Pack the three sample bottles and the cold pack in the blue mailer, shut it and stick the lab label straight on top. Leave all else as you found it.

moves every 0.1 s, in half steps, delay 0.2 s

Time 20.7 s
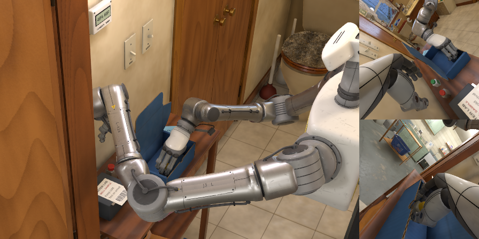C539 R507845608467593487463474411027t515528634i525571635m506570635r489567631e614816660 L460796595481597515439500421054t513484634i525414635m506414635r489413631e495766497

Rt498510498
Rt499508498i499496499
R503500501t500503500i500499500m500499500r500499500
R503498501t500499500i500501500m500501500r500501500
R503496501
R503492501499500498500t500499500i500501500m500501500r500501500
R504486498t500499500i500501500m500501500r500501500
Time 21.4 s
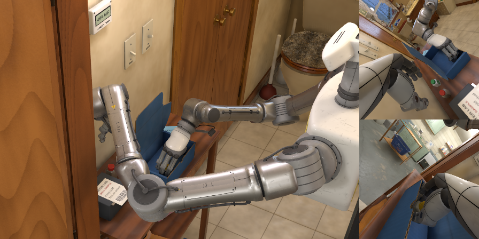C539 R507845608467593487463474411029t515527634i525572636m506571635r488568632e614816660 L460796595481597515439500421054t513484634i525414635m506414635r489413631e495766497

R504478498499498498500t500497500i500503500m500503500r500503500
R505468502497496497500t499494500i500507500m500507500r500509500
R507456508497494497500t499492500i500509500m500510500r500511500
R511448528499490498500t499491500i500511500m500511500r500511500
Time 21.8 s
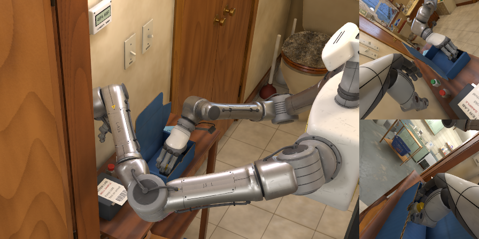C539 R507842608468594486464474410033t514525634i525574636m506574635r488570632e613815661 L460796595481597515439500421054t513484634i525414635m506414635r489413631e495766497

R515444552503484497500t498490500i500511500m500511500r500512500
R521448582507478497500t498490500i500511500m500511500r500513500
R526458600510474498500t498489499i500511500m500511500r500514500
R528470610511474500500m500508500r500510500
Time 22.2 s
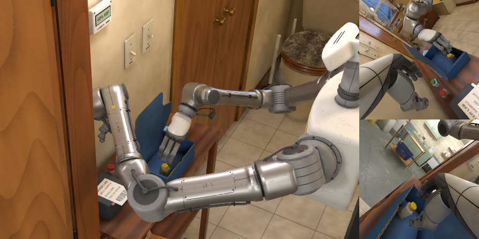C539 R510832615471594484471476407058t512513635i525588636m506588635r488586632e611809667 L460796595481597515439500421054t513484634i525414635m506414635r489413631e495766497

R528482612511474500500
R528494612511472500500
R528504612508472499500
R529518607508474499500
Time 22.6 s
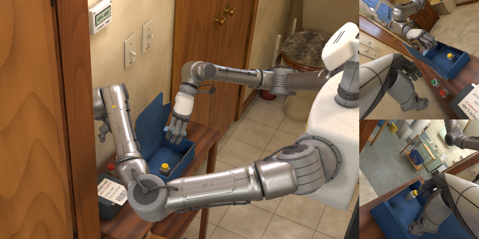C539 R515827637473595486489483402076t511504634i525597636m506597635r488598632e613797679 L460796595481597515439500421054t513484634i525414635m506414635r489413631e495766497

R526530602511476500500
R520546587514478498500
R513560575516478496500
R502564553516482496500
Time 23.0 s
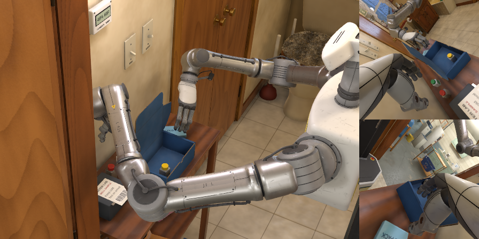C539 R520832659475596487507489401077t511504634i525597636m506597635r488598632e614790684 L460796595481597515439500421054t513484634i525414635m506414635r489413631e495766497

R497556536515486494500
R498534516
R500512504
hold
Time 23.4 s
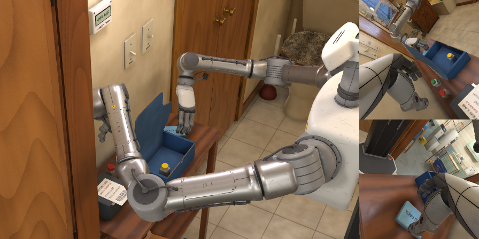C539 R520844669480598494519497402077t511504634i525597636m506597635r488598632e608789682 L460797595481597515439500421054t513484634i525414635m506414635r489413631e495766497

hold
R498514505506498498500
R489530509511496495500
R479536506510496492500
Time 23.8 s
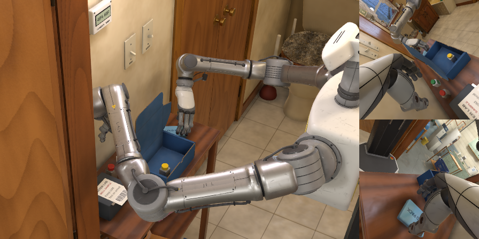C539 R520845670480598495519498402077t511504634i525597636m506597635r488598632e607789681 L460796595481597515439500421054t513484634i525414635m506414635r489413631e495766497

R474530500504496490500
R483516496
hold
hold
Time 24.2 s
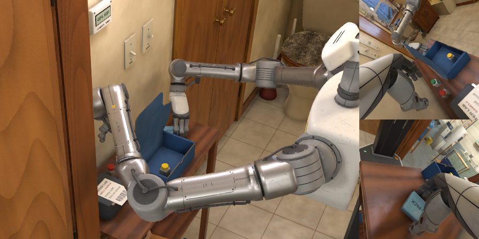C539 R516852671486599498522501402077t511504634i525597636m506597635r488598632e598788677 L460797595481597515439500421054t513484634i525414635m506414635r489413631e495766497

hold
hold
hold
hold
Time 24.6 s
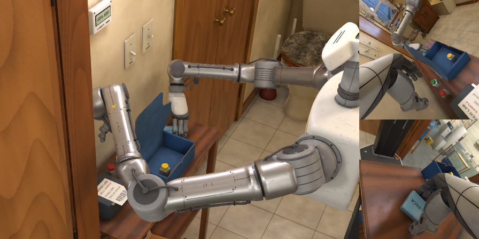C539 R516852671486599499522502402077t511504634i525597636m506597635r488598632e597788676 L460796595481597515439500421054t513484634i525414635m506414635r489413631e495766497

R501498497
hold
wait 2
Rt501505500i500497500m500497500r500497500
Rt501509501i500494500m500493500r500494500
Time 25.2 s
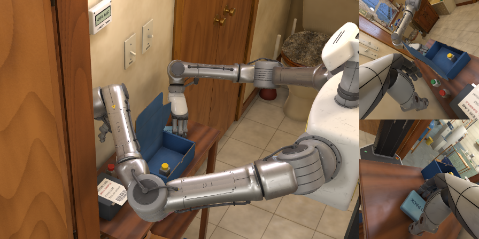C539 R516852671486599499522502402077t511504634i525597636m506597635r488598632e597788676 L460796595481597515439500421054t513484634i525414635m506414635r489413631e495766497

Rt502511501i500491500m500490500r500491500
Rt501505500i500490500m500494500r500490500
Rt500503500i500495500m500495500r500495500
Rt500501500i499500500m500499500r500495500
Rt500508500i499498500m500499500
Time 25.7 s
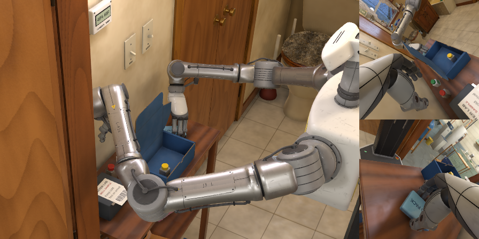C539 R516852671486599499522502402059t512513634i525589636m506588635r488589632e597788676 L460796595481597515439500421054t513484634i525414635m506414635r489413631e495766497

Rt501513498i499495499m500498499
R509490496t501514498i500493499m500497499
R520476492499504503500t501514498i500491499m500494499r500497499
R534454482496510506500t501514498i500490499
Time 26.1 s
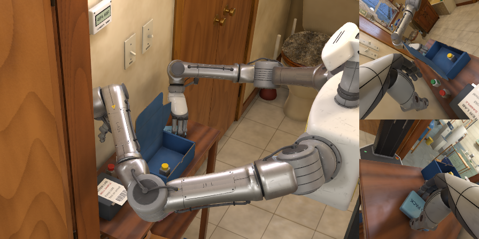C539 R516852671486599499522502402057t513515634i525588636m506587635r488585632e597788676 L460796595481597515439500421054t513484634i525414635m506414635r489413631e495766497

R545432468496520506500t500514498m500494499
R546416453495530504500t500514498
R540412438494536502500t500515498
R523422424494538500500t500515498
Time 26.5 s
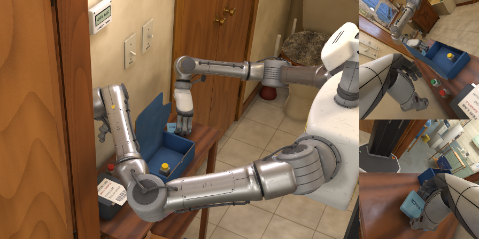C539 R521844668483599499514501401056t513515634i525587635m507586635r488583631e608789682 L460797595481597515439500421054t513484634i525414635m506414635r489413631e495766497

R502440410497538497500t500515498
R480462398498536494500t500515498
R461480393500534494500t500515498
R446498399502534495500t500515498
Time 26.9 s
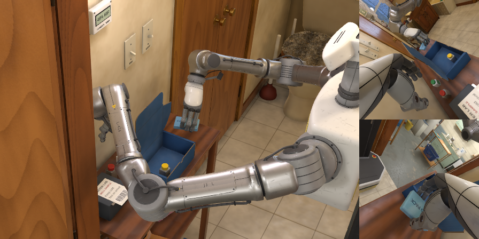C539 R526829653483599502488500401056t513515634i525587635m507586635r488583631e620790685 L460796595481597515439500421054t513484634i525414635m506414635r489413631e495766497

R438516411503534497500t500515498
R442530433502530499500t500515498
R455538460501522502500t500515498
R473532483501514502500t500515498
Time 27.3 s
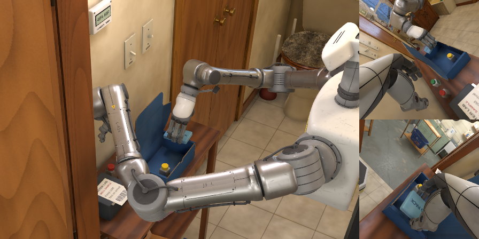C539 R516828634489599507464502407056t513515634i525587635m507586635r488583631e610795678 L460797595481597515439500421054t513484634i525414635m506414635r489413631e495766497

R491518495t500515498
R500504500499502503500t500515498
Rt500515499
R503498501501500502500t500515499
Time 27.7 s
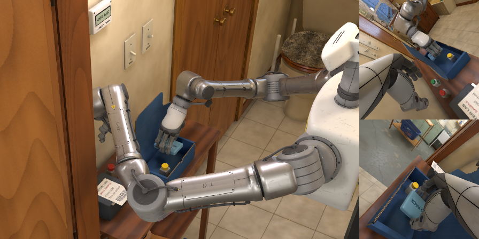C539 R509834628490599508454502411056t513515634i525587635m507586635r488583631e606800673 L460796595481597515439500421054t513484634i525414635m506414635r489413631e495766497

Rt500515498
Rt500515498
R502510499t500515498
R502530499t500515498
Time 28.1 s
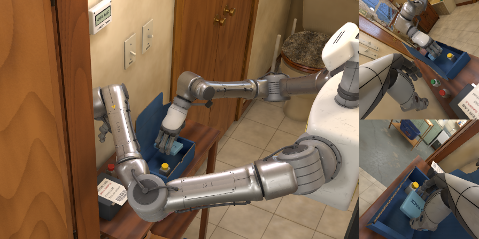C539 R509834628489599508453502411056t513515634i525587635m507586635r488583631e606800673 L460796595481597515439500421054t513484634i525414635m506414635r489413631e495766497

R502548499t500515498
R503552501t500515498
R503548501t500515498
R502538499t500515498
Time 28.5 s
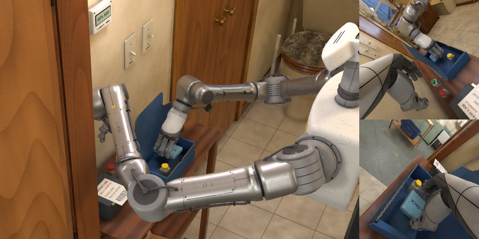C539 R509840628489599508454502411056t513515634i525587635m507586635r488583631e607802671 L460796595481597515439500421054t513484634i525414635m506414635r489413631e495766497

R504530498t500515498
R504524498t500515498
R502516499t500515498
Rt500515498
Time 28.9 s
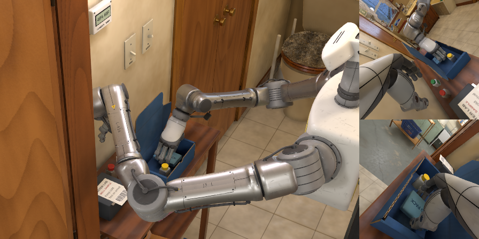C539 R509850629489599508454502411056t513515634i525587635m507586635r488583631e608805669 L460796595481597515439500421054t513484634i525414635m506414635r489413631e495766497

Rt500515498
Rt500515498
Rt500515498
Rt500515498
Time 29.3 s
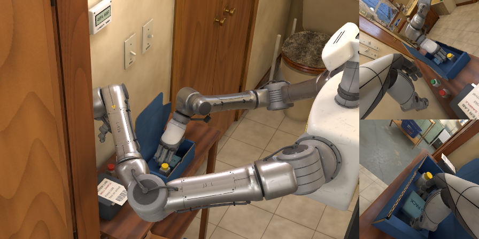C539 R509851628488599508454502411056t513515634i525587635m507586635r488583631e609806669 L460796595481597515439500421054t513484634i525414635m506414635r489413631e495766497

Rt500511499i499493500m500496499 L504500498500498500500t500498500i500502500m500502500r500502500
Rt500504500i500498500m500499500r500499500 L505510502503486497500t500497500i500501500m500501500r500503500
R502496499t500499500i500501500m500501500r500501500 L505522507506474493500t500492500i500504500m500502500
R502492499 L505532511509462490500t500499500i500501500
R500488500498502501500i500501500m500501500r500502500 L505538511509454485500t500495500i500504500m500503500
R498480501t500499500i500501500m500501500 L506542508513450484500t499503500i500499500m500501500
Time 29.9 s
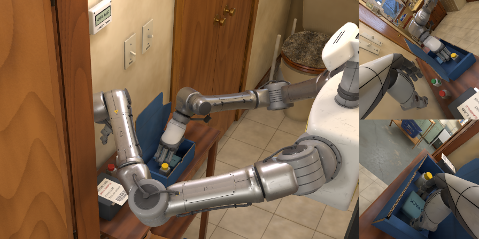C539 R509851628488599508454502411059t512513634i525589635m507587635r488584631e609806669 L460800596483597515449504414047t514479634i525416635m506415635r489416631e496768495

R498470501497502503500t500497500i500503500m500503500r500503500 L503544507515450483500i500499500
R497458499493504505500t499495500i500505500m500505500r500508500 L502544506517452482500m500499500
R499448498490506506500i500503500r500508500 L502544504518454480500
R503436497486510508500 L501544502520456479500
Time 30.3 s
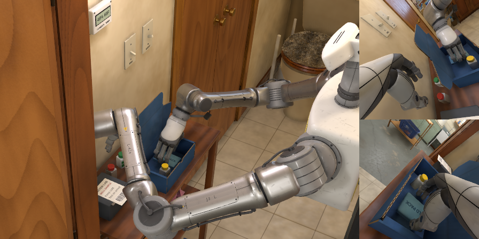C539 R508846629487599507452500412063t512511634i526591635m507590635r488586631e608805669 L461808598489598518483516403048t513481634i525416635m506417635r489416631e500778490

R508424499480514510500i499500500 L496544502521456476500
R517414510470518512500e539510510 L496544500521456476500
R527410524462524513500 L497544499522458476500
R534416536456528514500 L500546500522458476500
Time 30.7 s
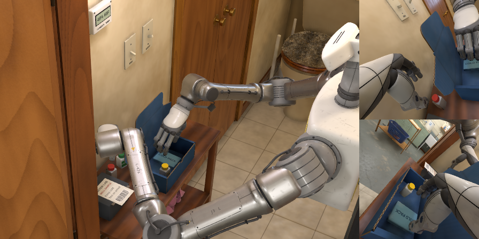C539 R509833628481598496446487417068t512508634i525593635m507593635r488593631e612804672 L460818599498596529517529406050t513482634i525416635m506416635r489416631e507790486

R537422543453528513500 L502550504520460475500
R537426548453528513500 L501552508515462479500
R533428549455528512500 L502548510510468483500
R529432549455528512500 L503532507506480489500
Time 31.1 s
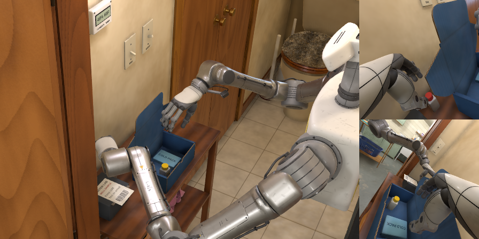C539 R515815634469591472434458437069t512508634i525593635m507593635r488593631e625808674 L460827600504590543549536420050t513482634i525416635m506416635r489416631e517805486

R522432549453528511500
R503434550452528509500
R482438551453528506500
R451448544451526503500
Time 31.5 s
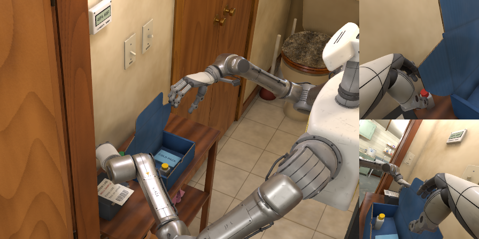C539 R519800644455576453429437468069t512508634i525593635m507593635r488593631e638812673 L460833602505588547561535429050t513482634i525416635m506416635r489416631e524813490

R429460533454522499500
R426478520462516496500t500501500
R438490508472510496500
R466498501486506497500
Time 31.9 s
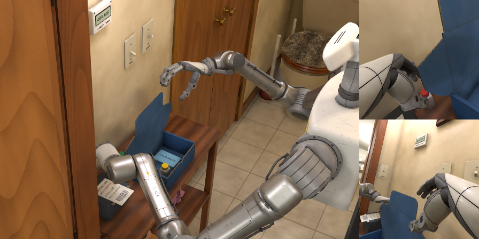C539 R506790652445556438426432504069t512508634i525593635m507593635r488593631e631815668 L460833602505588547560535428050t513482634i525416635m506416635r489416631e524813490

R488498498
hold
hold
L501494493513492495500
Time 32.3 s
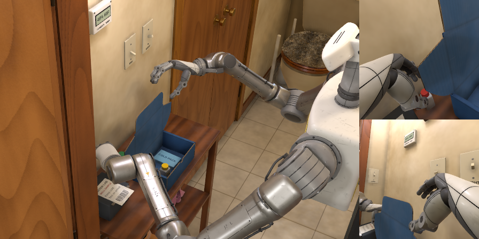C539 R502790653444553436426434510068t512509634i525593635m507593635r488593631e627815666 L460833601505588547560535428050t513482634i525416635m506416635r489416631e524813490

L501494491526486489500
L500510496522478485500
L499530509508474484500
L498548520491478489500
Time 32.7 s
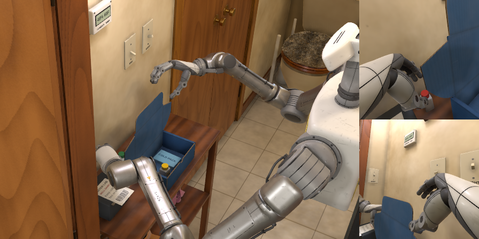C539 R502790652444553436426434510068t512509634i525593635m507593635r488593631e627815666 L460832601505582556567539436050t513482634i525416635m506416635r489416631e528816489

L495556526477486496500
L494552522473494502500
L496542512474500506500
L500524504484502504500
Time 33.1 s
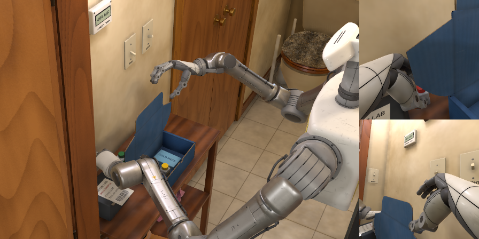C539 R502790653444553436426434510068t512509634i525593635m507593635r488593631e627815666 L459842605504586550577530443050t513482634i525416635m506416635r489416631e534821498

hold
hold
hold
Lt500498500i500502500m500502500r500502500
Lt501495500i500505500m500505500r500505500
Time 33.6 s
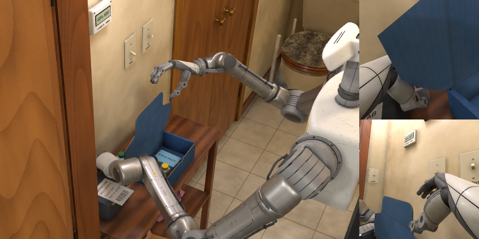C539 R502790652444553436426434510068t512509634i525593635m507593635r488593631e627815666 L458847605502591542576526440050t513482634i525416635m506416635r489416631e532820502

Lt501492500i500508500m500508500r500508500
Lt502490500i500510500m500510500r500510500
Lt501493500m500503500r500505500
Lt500497500i500502500m500501500r500505500
Lt500494499i500504499m500502499r500504500
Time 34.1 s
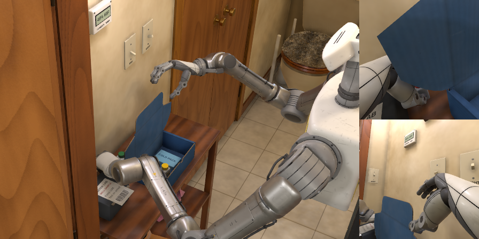C539 R502790652444553436426434510068t512509634i525593635m507593635r488593631e627815666 L458847606502591542576526440031t515473634i525426635m506426635r489426631e532820502

Lt500491498i499505499
L501494497t500491498i499506498m500503499
L502476495506502500500t500490498i499507499m500504500r500503500
L500454489513502499500t500491498
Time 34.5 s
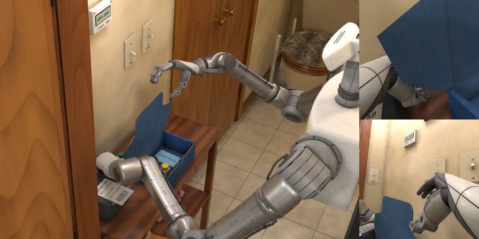C539 R502790652444553436426434510068t512509634i525593635m507593635r488593631e627815666 L458847606503591542576526440028t515471634i525427635m506427635r489430631e532820502

L500436478517502499500t500490498i500507499
L498426468517502499500t501489498i500508498m500504499r500502500
L501426461515500500500t501488497
L502430452509496501500t501488497
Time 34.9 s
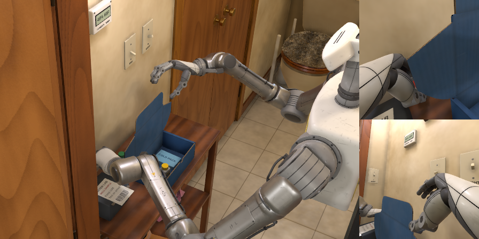C539 R502790653444553436426434510068t512509634i525593635m507593635r488593631e627815666 L458837603503587550575531442027t515471634i525428636m506428636r489433631e532820499

L513442441504490500500t501488497
L528452430500482500500t501488497
L554468426496476502500t501488497
L578480431494470500500t501488497
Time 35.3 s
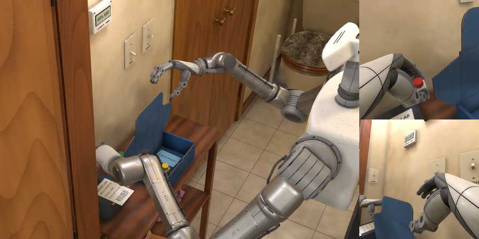C539 R501790652444553436426434510068t512509634i525593635m507593635r488593631e627815666 L460823591499584555579534449026t515471634i526428635m507428636r489434631e534821488

L598492460493470499500t501488497
L607496497493472499500t501488497
L605500541493474499500t501488497
L597502573493474499500t501488497e550526585
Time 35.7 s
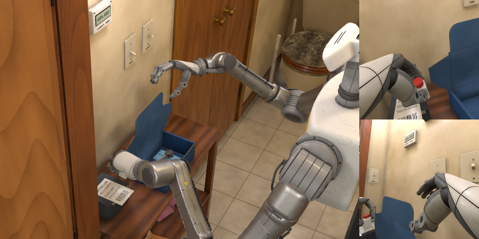C539 R502789652444553436426434510068t512509634i525593635m507593635r488593631e627815666 L475820582489586551587533463026t515471634i526428635m507428636r489434631e547828485

Re493504494 L582508596495478498500t501488497e502504573
L568514604492480497500t501488497e464486565
L551522604492482497500t501488497e445474566
L536528600493484494500t501488497e437466567
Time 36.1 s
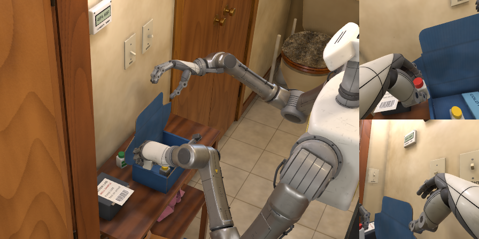C539 R502790653444553436426434510068t512509634i525593635m507593635r488593631e626816666 L493822597482588544592531477026t515471634i526428635m507428636r489434631e558834500

L521530582495488493500t501488497m500504498e436464554
L510526561496492495500t501488497e443466541
L501514530t501488497e463478521
L501504508499500498500t501488497m500504499e484490509
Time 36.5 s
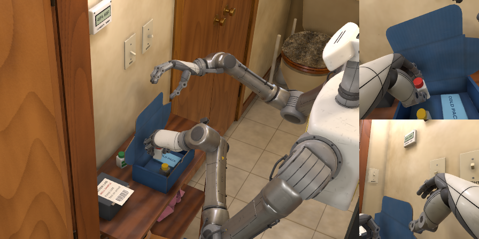C539 R502790653444553436426434510068t512509634i525593635m507593635r488593631e626816665 L499828616480590538595527487026t515471634i526428635m507428635r489434631e546828513

Lt501488497
Lt501488497
hold
hold
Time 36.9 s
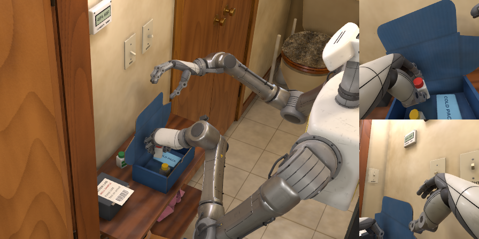C539 R502790652444553436426434510068t512509634i525593635m507593635r488593631e626816665 L499829618480591537596526487026t515471634i526428635m507428635r489434631e542825515

L498498496
hold
L500496496
hold
hold
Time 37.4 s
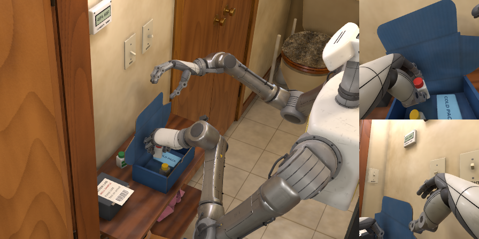C539 R502790653444553436426434510068t512509634i525593635m507593635r488593631e626816665 L499829618481591537596526487026t515471634i526428635m507428635r489434631e542825515

hold
L501522497
L502544495
L502554495
L503550497e509506485
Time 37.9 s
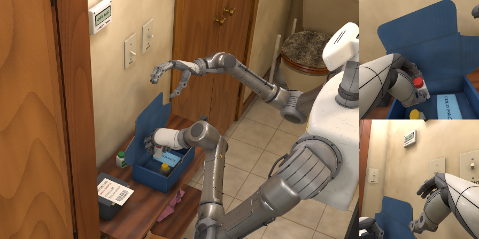C539 R502790653444553436426434510068t512509634i525593635m507593635r488593631e626816665 L499830618481591537596526487026t515471634i526428635m507428635r489434631e542826515

L501544497
L501536497
L502528499
L503520501
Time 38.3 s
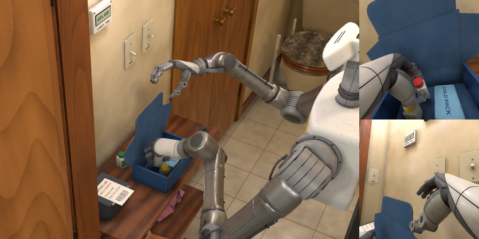C539 R502790653444553436426434510068t512509634i525593635m507593635r488593631e626816665 L499842618480591537596526487026t515471634i526428635m507428635r489434631e546828511

L503510501
hold
hold
hold
